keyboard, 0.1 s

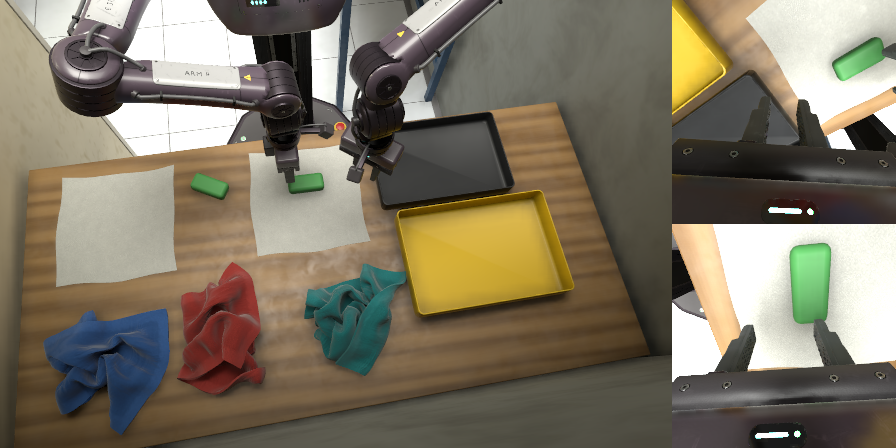R -78 954 476, 0 100 0, 15 0 -99, 63. L 91 852 414, 0 100 0, -87 0 49, 28. Base. Camera 1012, 3 94 33, 100 -3 0

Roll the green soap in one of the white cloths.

R> a5 w3 L> f8 w10 e4
